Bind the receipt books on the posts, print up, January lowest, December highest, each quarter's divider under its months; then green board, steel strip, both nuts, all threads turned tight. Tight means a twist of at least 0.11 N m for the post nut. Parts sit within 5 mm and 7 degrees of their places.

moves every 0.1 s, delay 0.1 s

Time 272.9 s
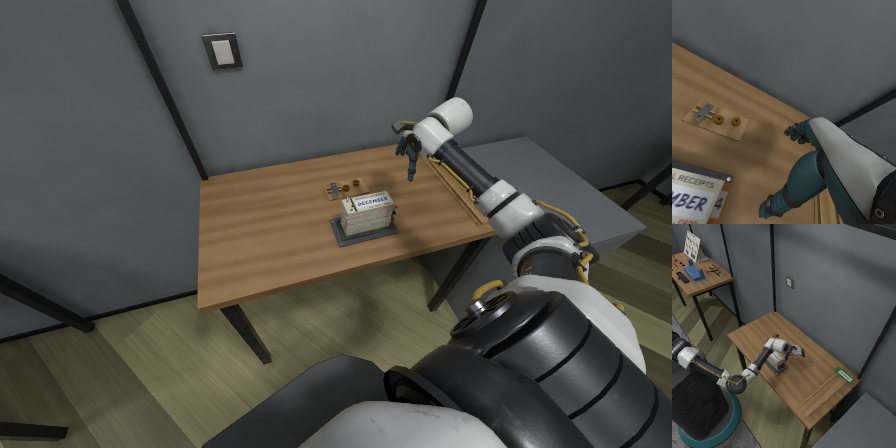C550 R555622411494600500491500600096t515488623i521606624m504606625r488607622l472605602e590590313 E466549

B493450516
B493449516
B494449517
R499500499 B494449517
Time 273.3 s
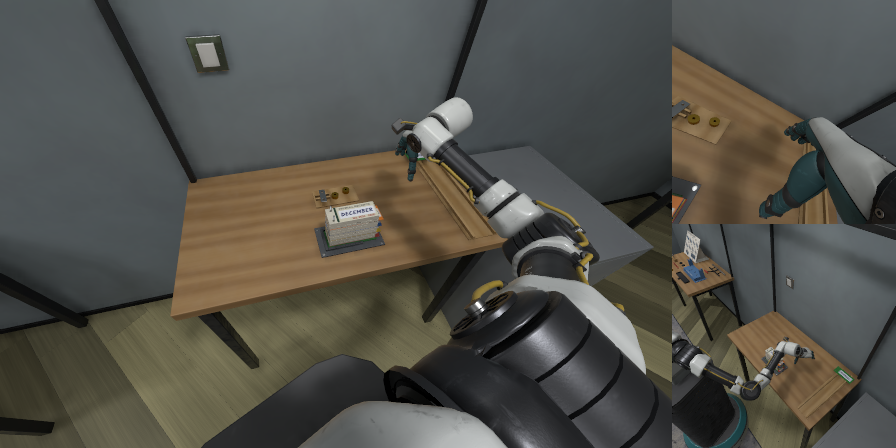C550 R555622411494600500491500600096t515488623i521606624m504606625r488607622l472605602e590590313 E466549

B494450516
B494450516
B494450516
B493450516
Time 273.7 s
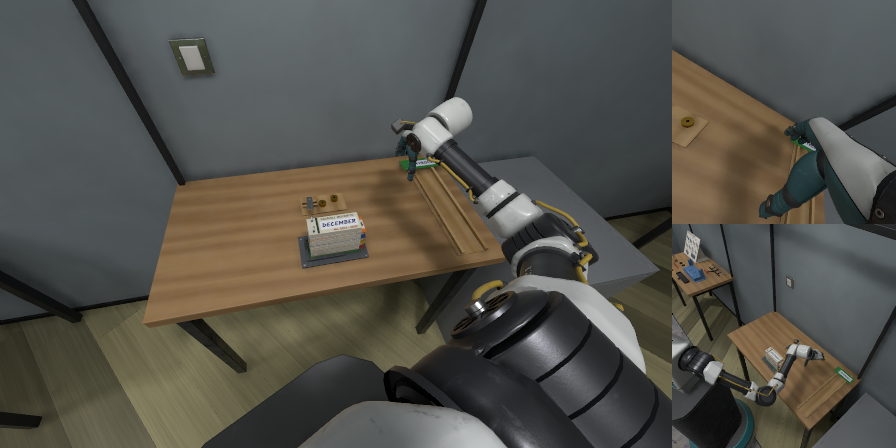C550 R555622411494600500491500600096t515488623i521606624m504606625r488607622l472605602e590590313 E466549

B493452515
B494453515
B494454515
B494456514
